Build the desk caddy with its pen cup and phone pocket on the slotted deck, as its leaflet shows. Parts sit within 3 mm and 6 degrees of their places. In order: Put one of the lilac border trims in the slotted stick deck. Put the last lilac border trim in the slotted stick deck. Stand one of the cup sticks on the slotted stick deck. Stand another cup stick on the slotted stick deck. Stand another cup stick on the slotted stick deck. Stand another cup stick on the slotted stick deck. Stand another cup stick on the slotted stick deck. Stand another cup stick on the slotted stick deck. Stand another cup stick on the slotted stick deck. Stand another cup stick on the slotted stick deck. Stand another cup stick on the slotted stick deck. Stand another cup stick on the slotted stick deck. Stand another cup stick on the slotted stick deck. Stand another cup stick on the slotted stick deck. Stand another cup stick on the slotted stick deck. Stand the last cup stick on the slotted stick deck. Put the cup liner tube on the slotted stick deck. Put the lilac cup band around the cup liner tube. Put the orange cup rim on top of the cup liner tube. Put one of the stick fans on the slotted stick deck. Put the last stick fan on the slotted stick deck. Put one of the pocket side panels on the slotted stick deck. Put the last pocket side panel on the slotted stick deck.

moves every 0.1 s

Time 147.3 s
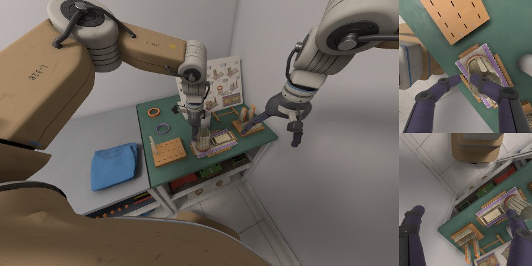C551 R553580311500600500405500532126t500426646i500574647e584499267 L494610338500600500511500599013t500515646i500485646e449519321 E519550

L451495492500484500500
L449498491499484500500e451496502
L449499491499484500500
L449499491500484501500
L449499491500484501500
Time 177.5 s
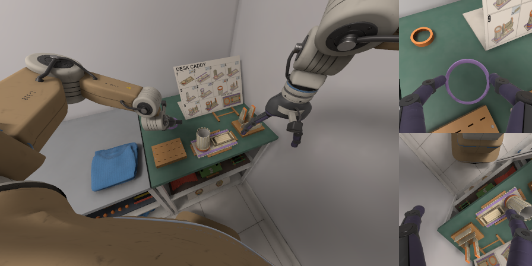C551 R553580311500600500405500532126t500426646i500574647e584499267 L465621367501573568600499499067t500545646i500462646e418539323 E519550

L540468478500508500500t500491500e539470506
L542475477500508500500e545466502
L545482475500509501500e551472499
L547489473500509501500e553479495
L548495473499508500500e551486492
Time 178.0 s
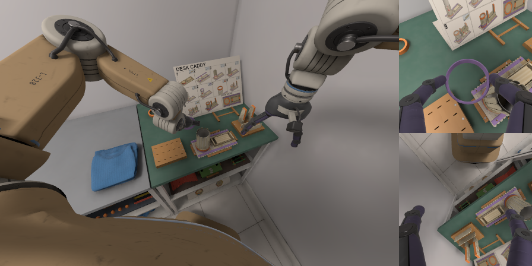C551 R553580311500600500405500532126t500426646i500574647e584499267 L488609355513573567598500482067t500545646i500462646e442524324 E519550

L544499475499507500500e545491490
L538502478500507500500e536499491
L526505484500505500500e524506494
L512506492
L503504497500501500500
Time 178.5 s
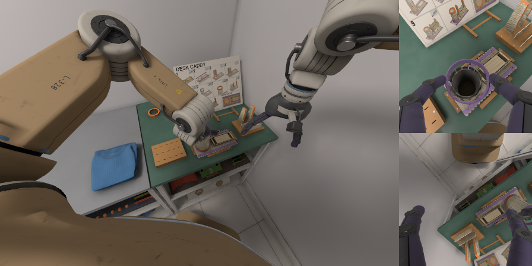C551 R553580311500600500405500532126t500426646i500574647e583499267 L504612346518573566596500473067t500545646i500462646e458524320 E519550

L499501499
hold
hold
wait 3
L499499499
hold
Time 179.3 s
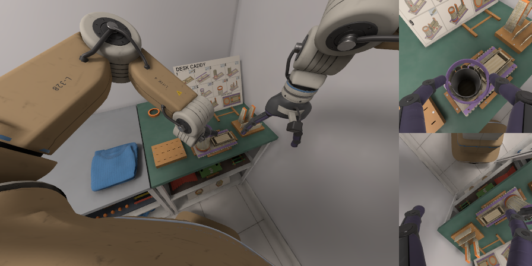C551 R553580311500600500405500532126t500426646i500574647e584499267 L504612346519573565596500472067t500545646i500462646e458524320 E519550

L499499498
L499499498
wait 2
L498499499
L497499500
L497500500
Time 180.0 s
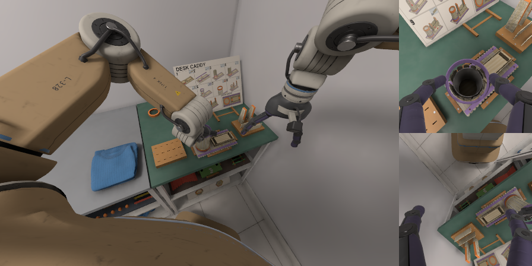C551 R553580311500600500405500532126t500426646i500574647e584499267 L503613346519573565596500472067t500545646i500462646e458524320 E519550

hold
L500501499
L500503498
L500508498
L500513499
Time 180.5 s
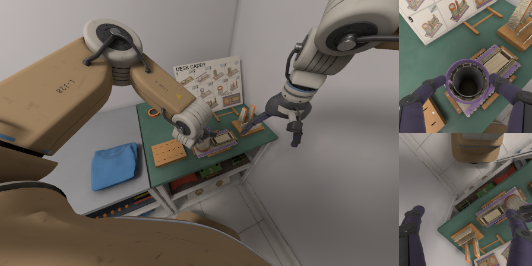C551 R553580311500600500405500532126t500426646i500574647e584499267 L503616346519573565596500472067t500545646i500462646e458526321 E519550

L500523499
L500532498
L499536498
L499535498e494535503
L499526498e491529503
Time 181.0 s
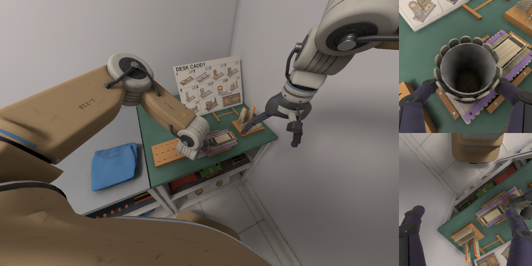C551 R553580311500600500405500532126t500426646i500574647e584499267 L503633346518573565596500473067t500545646i500462646e458540321 E519550

L499519499e492522501
L500508499
hold
hold
hold
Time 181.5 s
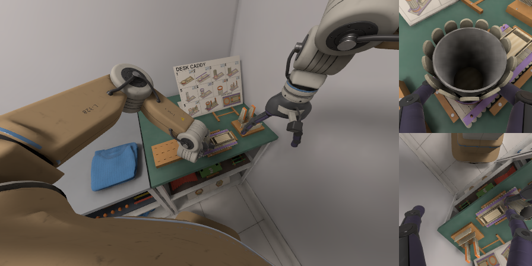C551 R553580311500600500405500532126t500426646i500574647e584499267 L503637346519573566596500472067t500545646i500462646e457546321 E519550

Lt500495500i500507500
L500498498t500501500i500501500
Lt500502500i500498500
L499497498t500504500i500496500
L498493495t500509500i500487500
L498488491
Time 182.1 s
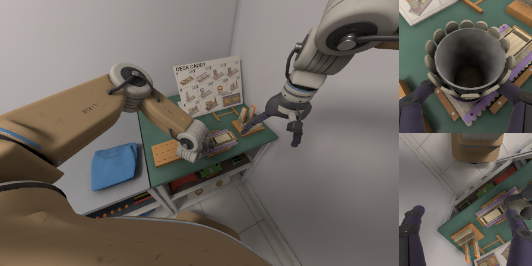C551 R553580311500600500405500532126t500426646i500574647e584499267 L503636345519573565596500472077t500550646i500457647e456546321 E519550

L496481483t500503500i500491500
L494475476t500498500i500497500e513485498
L489473470500499500500e527473491
L484475470e535466486
L472483481500496501500e527468486
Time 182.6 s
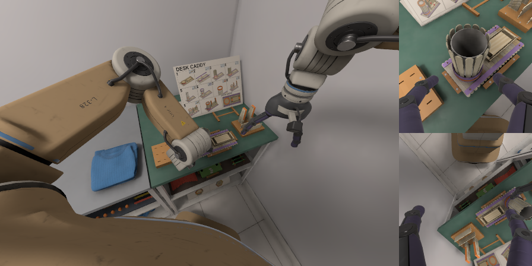C551 R553580311500600500405500532126t500426646i500574647e584499267 L498624333520573565596499472088t500552646i500448647e466535318 E519550

L461492497500493501500e513474491
L458498516500492501500e483482506
L459499529499493501500e453488519
L463499534499495501500e428500525
L464498536499495500500e412510522
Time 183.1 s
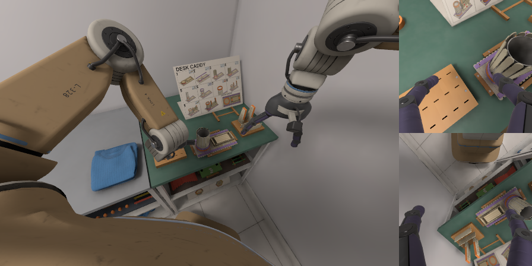C551 R553580311500600500405500532126t500426646i500574647e584499267 L478623343512574566599500483087t500552646i500448647e452527323 E519550

L464498536500495500500e410516511
L464498536500495500500e415519500
L465498536500495500500e425520492
L465498537500495500500e439516486
L466498537501495500500
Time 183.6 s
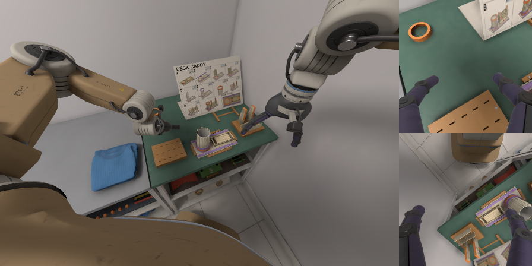C551 R553580311500600500405500532126t500426646i500574647e584499267 L459623363504575566600500493087t500552646i500448647e412536322 E519550

L467500538501495500500e469507488
L471502539501495499500e479510490
L472504541501495499500
L474505542501496500500
L476506543501496500500
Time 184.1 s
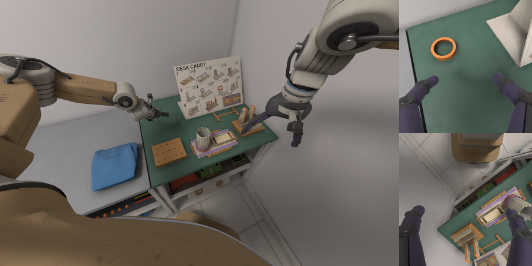C551 R553580311500600500405500532126t500426646i500574647e584499267 L442625386498574567600500503087t500552646i500448647e402539318 E519550

L477507542501495499500
L477507541501495499500
L479506539501496500500
L482506536501496500500
L489506523501497500500
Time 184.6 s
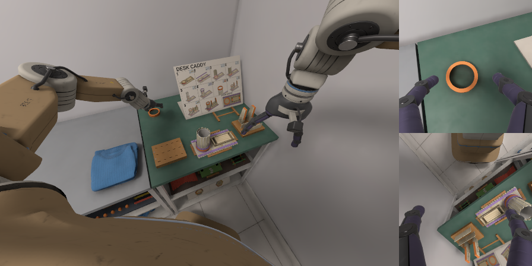C551 R553580311500600500405500532126t500426646i500574647e584499267 L429630408492574567599500512087t500552646i500448647e411545321 E519550

L498506508
L502504500
hold
hold
hold
hold
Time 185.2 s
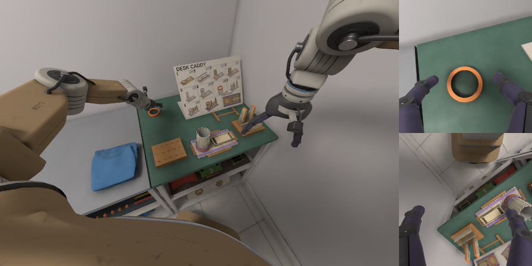C551 R553580311500600500405500532126t500426646i500574647e584499267 L428632411491573568599500513087t500552646i500448647e413548321 E519550

hold
L502497498
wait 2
L501498498
hold
L501499498
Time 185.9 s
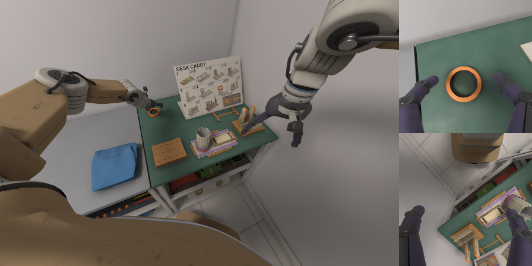C551 R553580311500600500405500532126t500426646i500574647e584499267 L428632411491573568599500513087t500552646i500448647e413548321 E519550

L499504499
L498511499
L498517499
L498519498
L499515498
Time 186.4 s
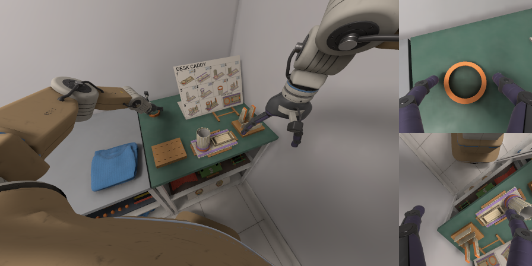C551 R553580311500600500405500532126t500426646i500574647e584499267 L427641411491573567599500513087t500552646i500448647e416554321 E519550

L500510498
L501503498
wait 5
L500497498
hold
L500497498
hold
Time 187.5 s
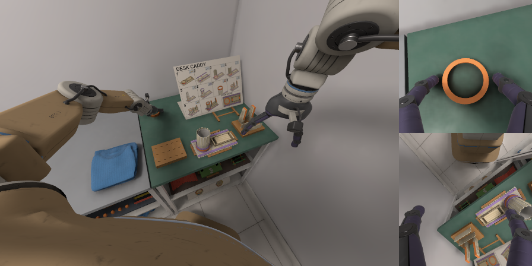C551 R553580311500600500405500532126t500426646i500574647e584499267 L427643411491573568599500513087t500552646i500448647e418556321 E519550

hold
Lt500494500i500505500
Lt500489500i500511500
Lt500498500i500502500
Lt500497500i500506500
Lt500501500i500505500
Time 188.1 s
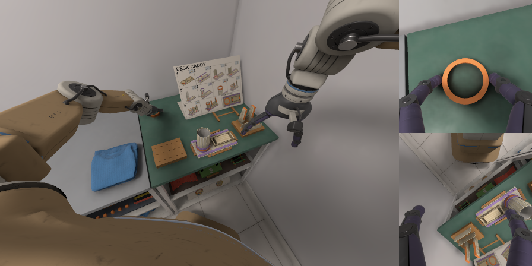C551 R553580311500600500405500532126t500426646i500574647e584499267 L427643411491573568599500513076t500546646i500454647e418556321 E519550

Li500504500
Lt500498500i500503500
Lt500497500
Lt500496500
Lt500498500i500504500
Lt500495500i500510499
Lt500492499i500515498
L500496498
L500491498t500489499i500514498
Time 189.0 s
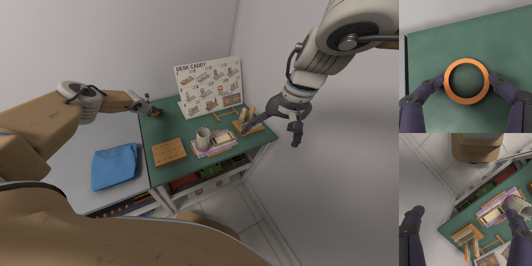C551 R553580311500600500405500532126t500426646i500574647e584499267 L427643411491573568599500513067t500544646i500460647e418556321 E519550

L502485497i500514498
L510478489500501500500
L520472481500503500500
L529470474500505500500
L534471470500506500500
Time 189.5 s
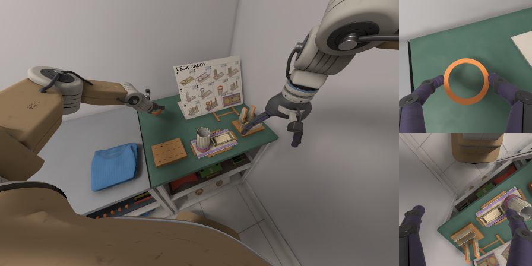C551 R553580311500600500405500532126t500426646i500574647e584499267 L435631404494573568600500509067t500543646i500460647e410546321 E519550

L536473469500506500500
L537473469499506500500
L536473470499505500500
L537472468500506500500
L537474468500506500500
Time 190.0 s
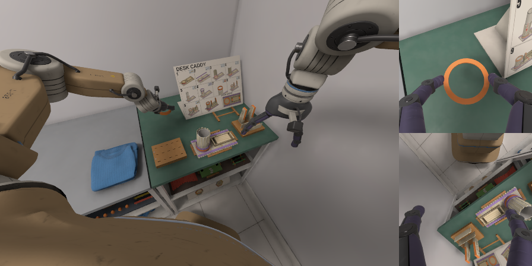C551 R553580311500600500405500532126t500426646i500574647e584499267 L454618388502573569600500498067t500543646i500460646e408537320 E519550

L538476468499506500500e518485507
L540480466499506501500t500491499i500513498e526486508
L541485465499505501500e532490508
L541492466499505500500e535494508
L541496465500506500500e539497508
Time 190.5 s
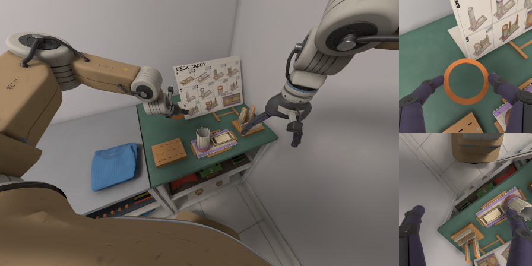C551 R553580311500600500405500532126t500426646i500574647e584499267 L474609371509573568599500487067t500543646i500460646e420531324 E519550

L542498464500506500500e542499505
L542499463500505500500e549496502
L542499463500505501500e557487497
L541499464500506501500e559480491
L536501468499505501500e551483488
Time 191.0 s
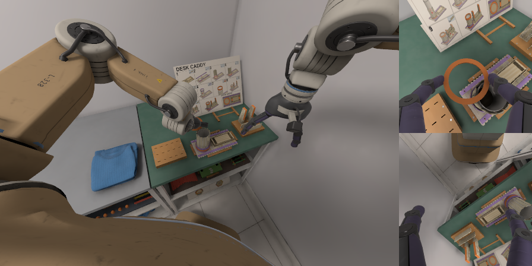C551 R553580311500600500405500532126t500426646i500574647e584499267 L496609353517573567597500476067t500543646i500460646e447525323 E519550

L529504474499504500500e538493489
L516505485e519504495
L505505494e507507499
L500503499
hold
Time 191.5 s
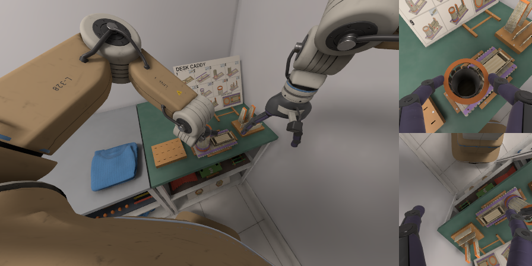C551 R553580311500600500405500532126t500426646i500574647e584499267 L504612346519573566596500473067t500543646i500460646e458525320 E519550

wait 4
L499499499
hold
hold
L499499498
hold
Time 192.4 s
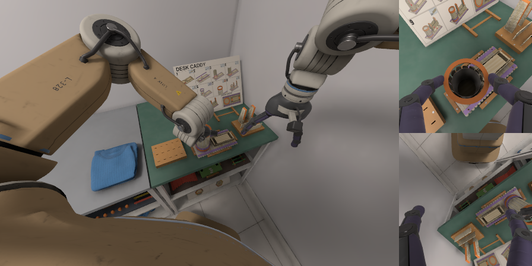C551 R553580311500600500405500532126t500426646i500574647e584499267 L504612346519573565596500473067t500543646i500460646e458525320 E519550

hold
L499499499
hold
L499499499
L499500499
L499501499
L499503499
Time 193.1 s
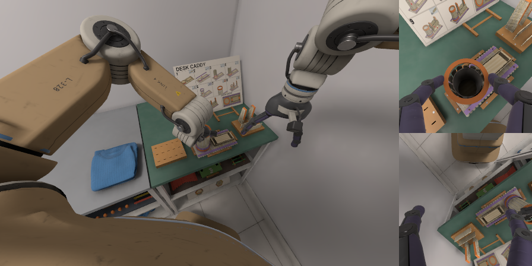C551 R553580311500600500405500532126t500426646i500574647e584499267 L504613346519573565596500473067t500543646i500460646e457525321 E519550

L500507499
L500509498
L500506498
hold
hold
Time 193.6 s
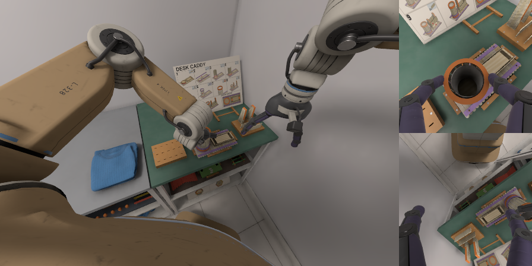C551 R553580311500600500405500532126t500426646i500574647e584499267 L504616346519573565596500473067t500543646i500460646e458528321 E519550

Lt500494499i500509499
L499498499t500498500i500503500
Lt500501500i500499500
L500495498t500503500i500497500
L500487498t500505500i500495500
L500479498t500510500i500489500
